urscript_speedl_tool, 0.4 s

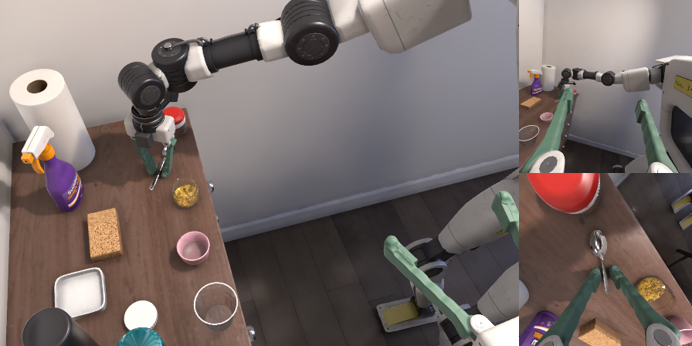R -242 891 672, -2 100 -8, 97 0 -25, 18. L 214 464 266, -32 7 94, 93 -15 33, 124. Camera 905, 0 80 60, 100 0 0

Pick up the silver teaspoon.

speedl(in_tool([0.000, 0.000, 0.002, 0.00, -0.01, 0.00]), a=5) # right
rq_move(255) # right
speedl(in_tool([0.000, 0.000, 0.000, 0.00, 0.00, 0.00]), a=5) # left
rq_move(0) # left
